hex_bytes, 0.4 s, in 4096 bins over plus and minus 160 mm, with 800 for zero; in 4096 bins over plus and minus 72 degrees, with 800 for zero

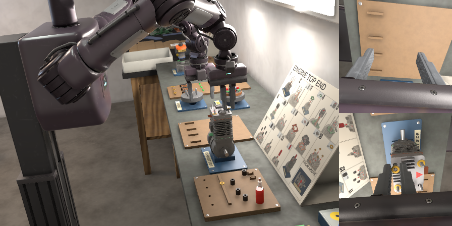R 136 439 1103, 0 100 0, -100 0 -9, 13. L 69 501 1372, 0 100 0, 100 0 9, 69. Base. Camera 630, -4 38 93, 99 11 0

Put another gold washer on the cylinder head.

80E800818800800800EAC8008008008008008005ED800800800
